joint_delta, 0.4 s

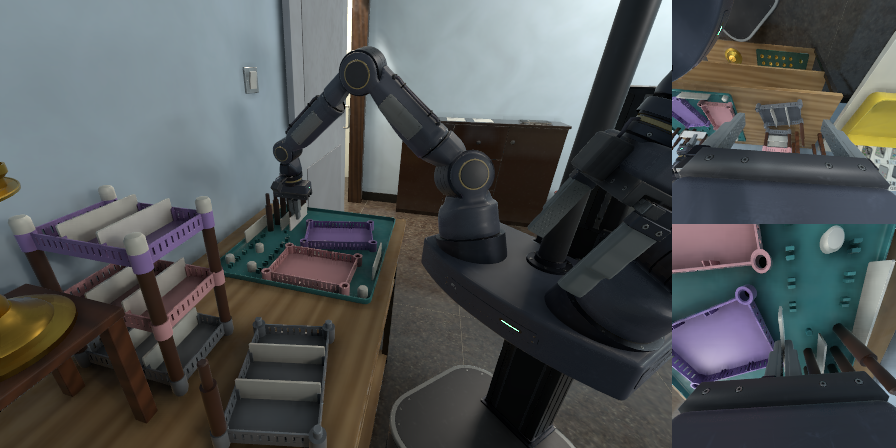R joints 25 37 -37 84 1 47 83, 343 -598 847, -10 -9 -99, 70 -71 0, 3. L joints -10 -14 6 118 -6 60 -29, 336 156 1104, 29 -29 -91, 71 70 0, 110. Torso joints 499. Base. Camera 683 299 1273, -43 -79 -43, -88 48 0

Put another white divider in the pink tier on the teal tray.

R295476455611461486669497 L500500500500500500500500 B500500500
